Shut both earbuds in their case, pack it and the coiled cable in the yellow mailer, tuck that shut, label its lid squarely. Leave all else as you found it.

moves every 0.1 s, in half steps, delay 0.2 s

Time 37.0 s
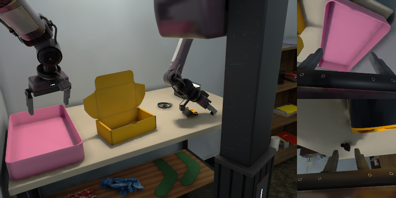C519 R581616531571567523469500595038e556504534 L414568442472591531427500432110e440478349

R503502501498500501497
hold
R503500501500500500497
hold
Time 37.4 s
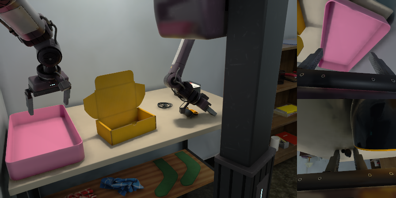C519 R581619531571567522469500595031e557506533 L413568442472591531427500432110e440478349

R504500499501500502497
hold
R502500499500500500497
hold
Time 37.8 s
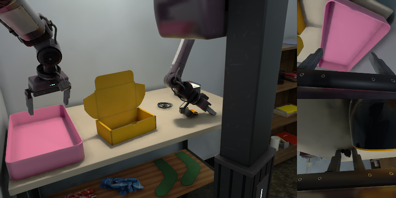C519 R581619531570567523469500595026e557506533 L413568442472591531427500432110e440478349

R502500499500500500497
hold
R502500499500500500497
hold
hold
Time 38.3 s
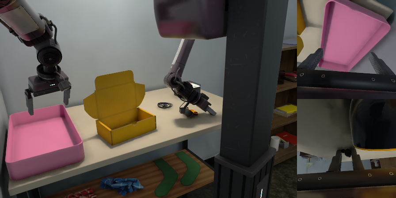C519 R581619531571567523469500595022e557506533 L413568442472591531427500432110e440478349

hold
hold
R502502499
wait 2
R502484499
R502468499501502504500
R500460500510512509500
R499458498519528516500
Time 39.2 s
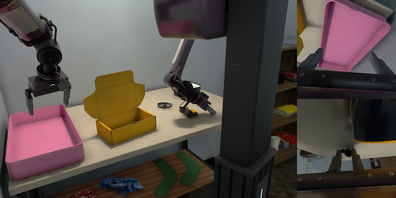C519 R581617531571567523470500595022e557505534 L413568442472591531427500432110e440478349

R496460500532552529500
R491466499543574540500
R487474499543586542500
R483482500541594540500
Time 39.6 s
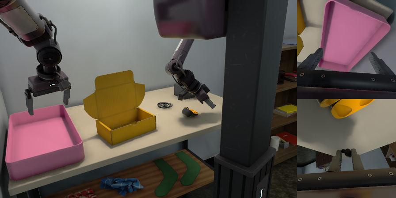C519 R579608531564575516501478598022e566496541 L413568442472591531427500432110e440478349

R485490499539598537500
R486496497535600532500
R488498496527602526500e574480494
R486498497520606525500e570482489
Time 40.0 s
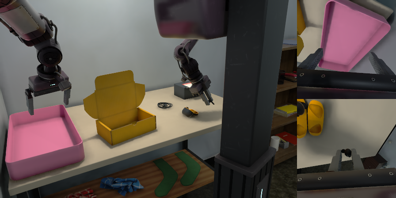C519 R576604531546589502570462560022e587488545 L414568442472591531427500432110e440478349

R484498497516608520500e567484486
R486498497510608515500e562486483
R484496497505608513500
R482496498502610510500
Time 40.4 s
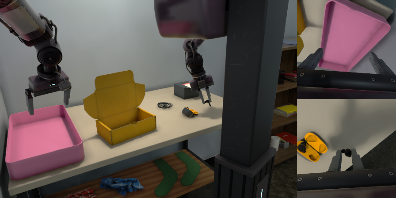C519 R572604530525596486595473483022e604484543 L414568442472591531427500432110e440478349

R482496498493610505500
R482496498485610501500
R482496498480608497500
R484496497474606495500
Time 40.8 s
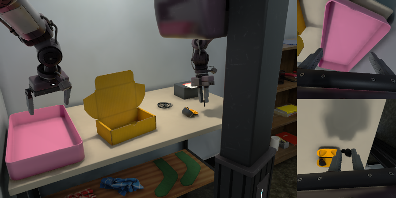C519 R568603530502596473551475418022e615482538 L414568442472591531427500432110e440478349

R484496497467606493500
R484496497462604491500e514498491
R486496497456600486500e505502496
R487496499451596484500
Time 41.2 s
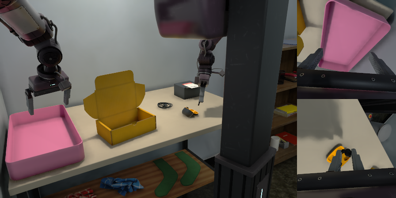C519 R564603530478589460475456414022e621482535 L414568442472591531427500432110e440478349

R483500500444594482500
R479506501441590479500
R483516500439580480500
R487526499442568481500
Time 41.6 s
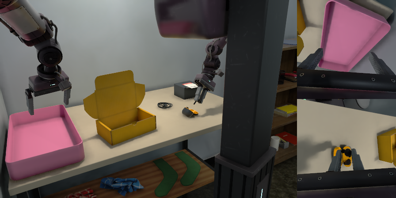C519 R560603530456576452424440475022e622484534 L414568442472591531427500432110e440478349

R491524499456550484500
R496516500471532492500
R499506498486516497500
hold
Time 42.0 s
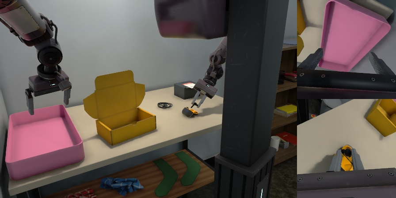C519 R557608531442563448419452533022e619492533 L414568442472591531427500432110e440478349

hold
R501500497
hold
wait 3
R499498498
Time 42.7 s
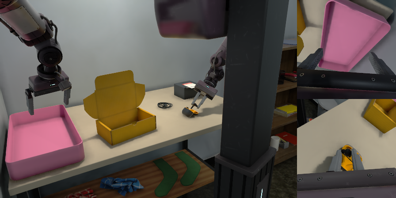C519 R557608531440561448420454538022e619494532 L414568442472591531427500432110e440478349

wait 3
R496502495500496500500
R493506494500494500500
R492508495500496500500
R492508495
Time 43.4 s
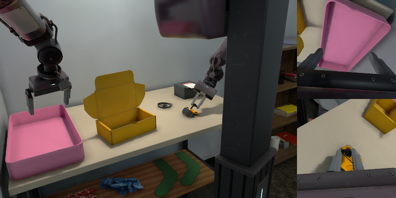C519 R556609530441561447419454536022e618495532 L414568442472591531427500432110e440478349

R492504496
R496502500
R498500501
R498500501
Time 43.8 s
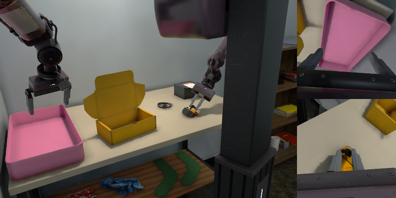C519 R554610530442561446419454536022e616496533 L414568442472591531427500432110e440478349

R497500499
R497502497
R496506495505496502500
R496506495508492504500
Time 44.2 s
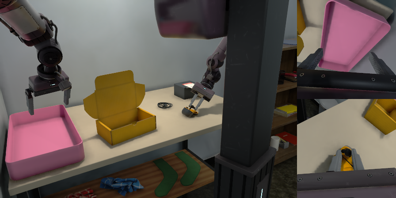C519 R554610530442561446419454536022e615497533 L414568442472591531427500432110e440478349

R496504495507492502500
R497504497504496500500
R497502497
hold
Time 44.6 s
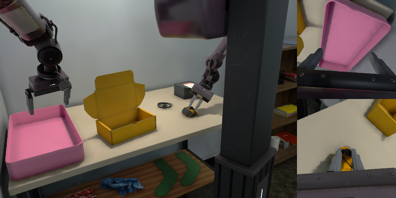C519 R553612529443563447418451530022e614498533 L414568442472591531427500432110e440478349

hold
R502500499500500500504
hold
R504498499
R507494502
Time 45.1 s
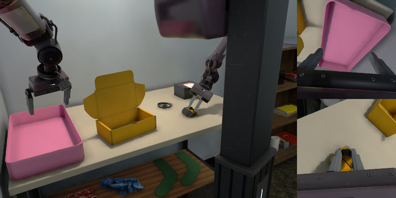C519 R552612529443563447418451529022e614498533 L414568442472591531427500432110e440478349

R512486504
R514480508
R514474510501500502511
R517464511
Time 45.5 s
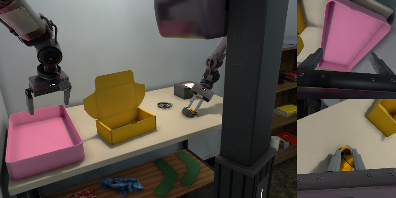C519 R554611530443563447418451529026e615497533 L414568442472591531427500432110e440478349

R519456510
R515462507
R510474505
R505486502
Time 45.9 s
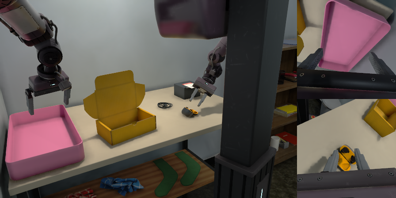C519 R557604532443563447418451529037e619491533 L414568442472591531427500432110e440478349

hold
hold
hold
R499502498511490500540e492492507
